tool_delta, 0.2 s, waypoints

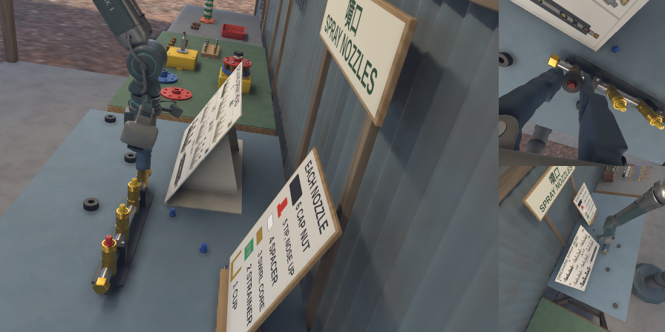R -166 537 905, 1 100 -1, 21 -1 -98, 32. Base. Camera 1460, 8 48 87, 99 -16 0

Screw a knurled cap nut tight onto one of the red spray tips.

R499499502501499499512 B499500500
